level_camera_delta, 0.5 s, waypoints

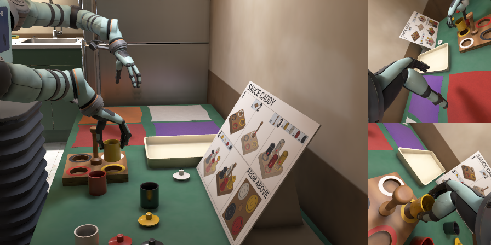R -192 384 1039, 0 100 0, 93 0 36, 40, tips 12 9 105, 18 62 106, 3 62 105. L -198 282 1381, 0 100 0, -75 0 66, 81, tips 13 10 103, 18 -89 104, 3 -89 105. Base. Camera 483, 0 29 96, 100 -1 0

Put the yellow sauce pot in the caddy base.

R500524500500500500485t501512499i499491498m500497499 L500500500t500500500 B500500500
